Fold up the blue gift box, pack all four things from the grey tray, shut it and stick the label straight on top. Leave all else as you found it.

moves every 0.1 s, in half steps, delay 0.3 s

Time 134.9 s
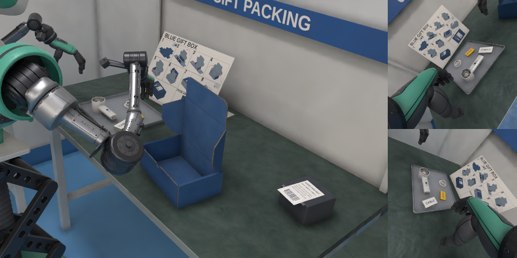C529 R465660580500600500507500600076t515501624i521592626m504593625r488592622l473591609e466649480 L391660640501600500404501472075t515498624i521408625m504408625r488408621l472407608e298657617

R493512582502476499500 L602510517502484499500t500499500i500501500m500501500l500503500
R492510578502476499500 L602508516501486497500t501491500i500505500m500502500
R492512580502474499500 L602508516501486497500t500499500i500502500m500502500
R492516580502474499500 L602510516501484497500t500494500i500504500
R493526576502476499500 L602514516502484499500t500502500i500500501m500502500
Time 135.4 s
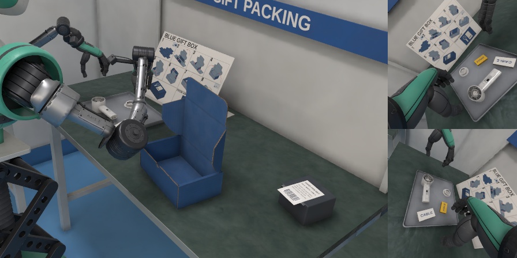C529 R463664602500600499484501599074t515502624i520592626m504592625r488592622l473591609e466652501 L418663645499600500409499459061t515491624i521415625m504414625r488416621l473414609e321657622

R495534569502476499500 L600520516502484499500t500502500i500499500
R496546558502476499500 L590538513501486497500i500499500
R498558545502480499500 L575558510501488497500e547482489
R498572526502488499500 L544580507501492497500e518498492
R499572509502494499500 L516588505e498516488
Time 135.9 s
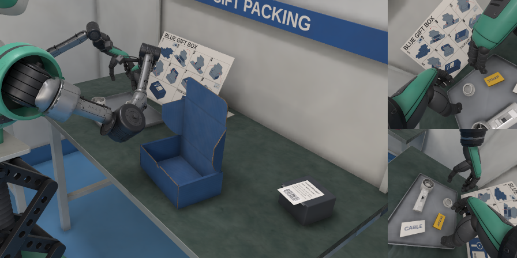C529 R461669620500600499464501593074t515502624i520592626m504592625r488592622l473591609e462649521 L441667649499600500414499449056t515488624i521417626m504417625r488416621l473415609e345652620

R498548501 L502562499
R499516498 L499522498
hold
L500500500500498500500
hold
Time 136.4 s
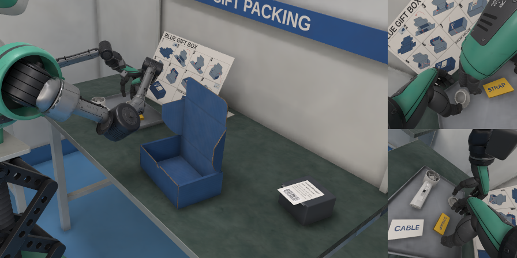C529 R460685627500600500454500589074t515502624i520592626m504592625r488592622l473591609e458652526 L452685651500600500417500444057t515489624i521417625m504417625r488416621l473415609e350652617

L500498500
R500500500
hold
hold
L498498501
hold
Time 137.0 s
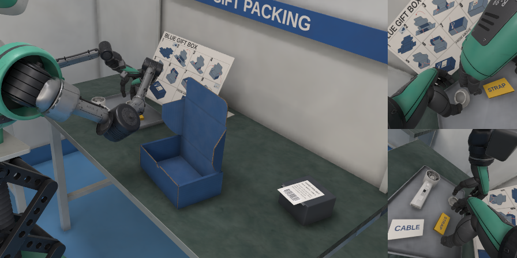C529 R461685626500600500454500589074t515502624i520592626m504592625r488592622l473591609e458652526 L452685651500600500418500443057t515489624i521417625m504417625r488416621l473415609e350653617

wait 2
L504500499500486500500
R500498500500502500500 L507500496500472500500
L508498493500466500500
R500500500500502500500 L507498496502464499500
R498500501500502500500 L509500495502464499500
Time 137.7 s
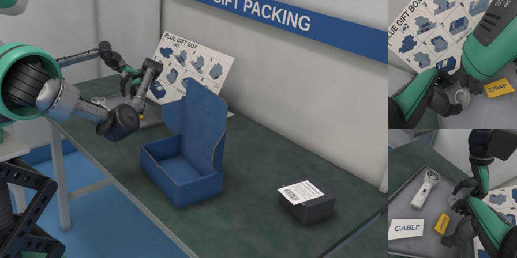C529 R460685626500600500454500589074t515502624i520592626m504592625r488592622l473591609e458652526 L452685651500600500420500440057t515489624i521417625m504417625r488416621l473415609e350653617

R498500501500502500500 L507500496501464502500
R500498500500502500500 L507500496501464502500
L509500495500466500500
R500500500500502500500 L508500493500466500500
L507500496500464500500
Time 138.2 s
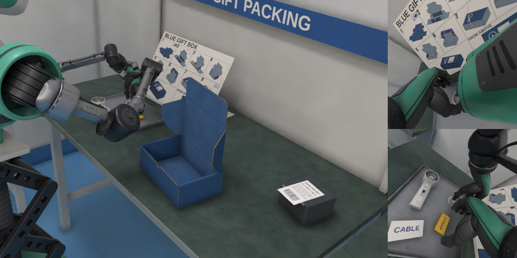C529 R460685627500600500456500590074t515502624i520592626m504592625r488592622l473591609e457652526 L454685650500600500441500419057t515489624i521417625m504417625r488416621l473415609e357652612

R498500501500502500500 L507500496501464502500e532476490
Ri501500500 L510500493500466500500e532468496
R496498501500502500500i501502499 L511498490502466499500e534464493
L511498490500464500500t505503501e539460485
R490496503500500500500i501506499 L513498489500464500500e546454479
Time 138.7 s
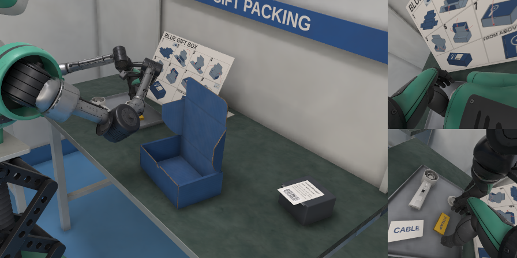C529 R461686627500600500457500590074t515502624i520590626m504592625r488592622l473591609e458652525 L456685649500600500470500405057t513488624i521417625m504417625r488416621l473415609e365649608

Ri501508499 L515498489501466502500t509505501e548450472
Ri501509499 L513498489501478502500t511506501e536462476
Ri501509498m503501500 Lt512507500
Ri501510498m504501500 Lt513508500
Ri500510498 Lt514508500
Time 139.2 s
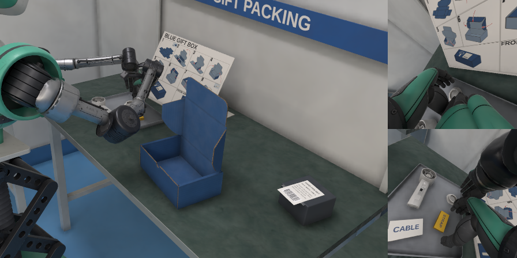C529 R462686626499600500461499592072t515502624i521587626m501591625r488592622l473591608e458653525 L457685649501600500504500400054t508485624i521417625m504417625r488416621l473415609e373640606

R479498507i500511498m505501500 L505500490t515510500
R479516507501494496500i499511498m506501500 L487518504t515510500e495498510
R479536507 L468538517t514510500e476502529
R483544506m507500500l500502499 L471546516t511509500e483498520
R490540503i498507498m507499500 L487542506t506505500e501494502
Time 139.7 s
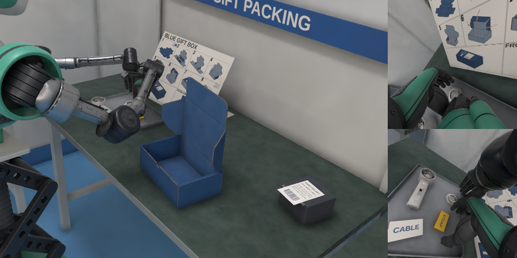C529 R462686626498600500462499593073t515502624i522589626m500591625r487591622l473591608e458653524 L457685649502600500506500400054t512486624i521417625m504417625r488416621l473415609e373639607

R496532499i498505498 L499534498t503502500e508494493
R496522499i497504498m505498500l499503499 L503524497t501500500e510494493
R494510500i498503499m504498500 L501512497t500499500e509494495
R492502502i498502500m503498500 Lt499498500
Lt499498500
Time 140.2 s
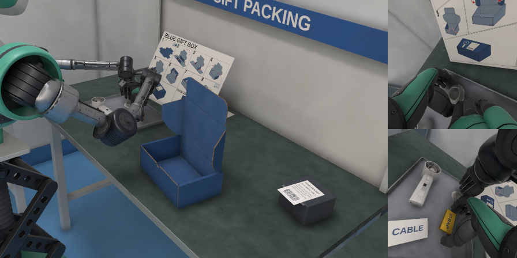C529 R461696627499600499461500592077t515502624i522595625m505593625r488592622l473590609e455656524 L452695652500600500507500400063t522495624i521417625m504417625r488416621l473415609e369640611

Ri499500500 Lt498498500
Rt500503500i500495501m499497500r500497500l500497501 Lt498498500i500503500m500503500r500503500l500504500
Rt500505500i501492501m498495500r500495500l500495501 Lt498495500i500505500m500505500r500505500l500506500
Rt500505500i501492501m498495500l500495501 Lt499495500i500505500r500505500l500506500
Rt500505500i501494500m499495500r500495500l500498500 Lt500495500i500505500m500505500r500505500l500506500
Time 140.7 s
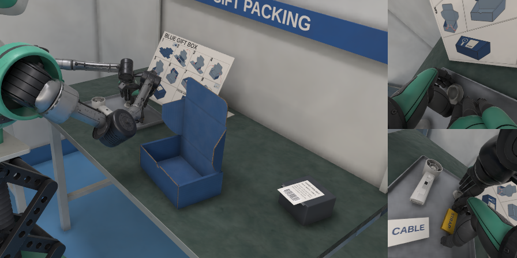C529 R460697627499600500461500592076t515502624i520596624m507591625r488592622l473592608e455656524 L452697652500600500508500400060t517492624i521417625m504417625r488416621l473415609e369640611

Rt500505500i500495500m499495500r500495500l499501499 Lt500495500i500505500m500505500r500505500l500506500
Rt500505500i500495500m500495500r500495500l499502498 Lt500495500i500505500m500505500r500504500l500506500
Rt500505500i500494500m500495500r500495500 Lt500495500i500505500m499500500r500505500l500506500
Rt500499500i500495500m500501500r500495500 Lt500501500i500505500m500499500r500504500l500505500
Rt500501500i500499500m500499500r500495500l500497499 Li500505500r500504500l500505500
